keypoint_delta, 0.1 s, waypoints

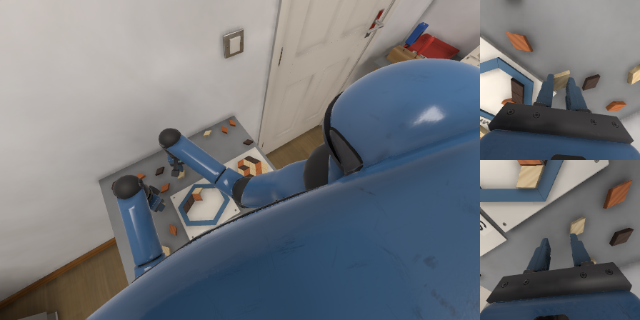R -238 754 358, 1 100 0, -98 1 -22, 40. L -331 746 181, -1 100 0, -90 -1 43, 26. Base. Camera 809, 0 89 46, 100 0 0

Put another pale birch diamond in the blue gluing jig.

R475499565499500493497500509 L573500509505500498498500505 B500499500
